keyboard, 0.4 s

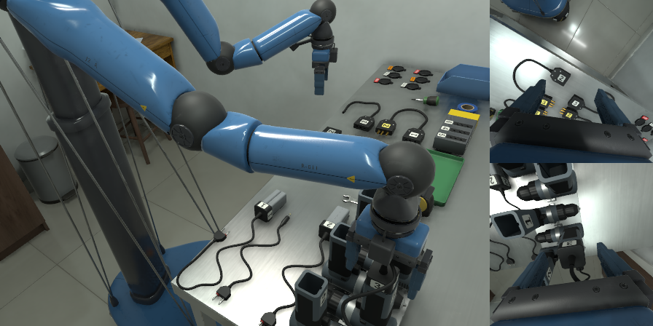R 174 557 399, -2 100 0, 80 1 -60, 94. L 190 565 1137, 0 100 0, 28 0 96, 94. Base. Camera 1547, -6 60 80, 99 10 0

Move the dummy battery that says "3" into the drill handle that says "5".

R> r74 w1
